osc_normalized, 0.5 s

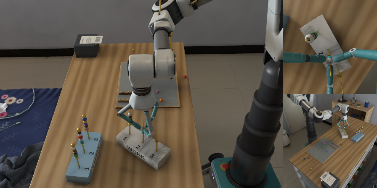R 504 103 893, -1 0 -100, -97 26 1, 18, tips 0 -16 167, 13 7 167, -12 7 168. Base. Camera 552 836 1729, -4 -75 -66, -100 9 -4

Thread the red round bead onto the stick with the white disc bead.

[0.001, 0.001, 0.156, 0.000, 0.000, 0.000, 0.73, 0.000, 0.000, 0.000, 0.000, 0.000, 0.000, 0.000, 0.000, 0.000, 0.000, 0.000, 0.000]
